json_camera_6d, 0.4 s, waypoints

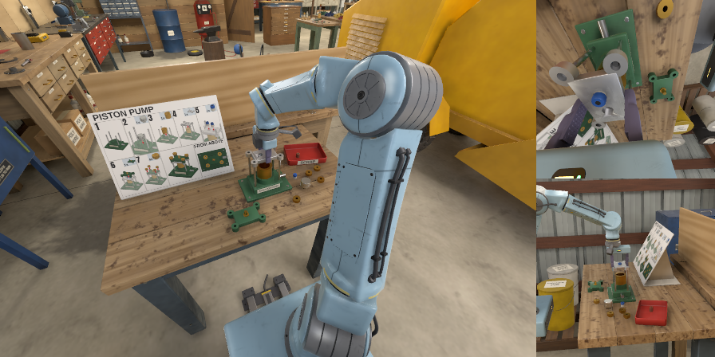R -2 -66 678, 0 72 69, 38 64 -67, 55. Base. Camera 573, 0 -73 -69
{"arm": {"position": [-0.002, -0.066, 0.678], "rotation": [0.923, -0.269, 0.273, 0.384, 0.639, -0.666], "gripper": 0.055}, "base": [0.000, 0.000, 0.000]}

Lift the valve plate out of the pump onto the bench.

{"arm": {"position": [-0.008, -0.102, 0.641], "rotation": [0.923, -0.270, 0.275, 0.385, 0.640, -0.665], "gripper": 0.042}, "base": [0.000, 0.000, 0.000]}
